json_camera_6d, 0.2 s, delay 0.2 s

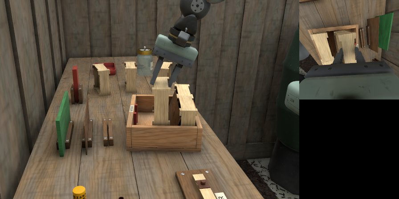R 32 -46 813, -37 87 34, -93 -35 -12, 35. Camera 437, 1 -93 -37
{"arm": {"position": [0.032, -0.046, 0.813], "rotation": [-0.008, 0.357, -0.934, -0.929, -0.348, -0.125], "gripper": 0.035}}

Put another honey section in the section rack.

{"arm": {"position": [0.037, 0.000, 0.829], "rotation": [-0.007, 0.358, -0.934, -0.929, -0.347, -0.126], "gripper": 0.030}}
